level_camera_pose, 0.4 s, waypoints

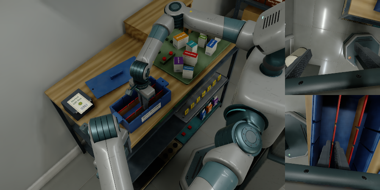R -71 1041 733, 0 100 0, -68 0 74, 13. L -140 816 323, 0 100 0, 39 0 92, 128. Base. Camera 1087, -6 79 61, 100 8 0
R482760433500600500432500574013 L465704331500600500539500592128 B500500500

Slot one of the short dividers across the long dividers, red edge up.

R483747434500600500433500574013 B499499500
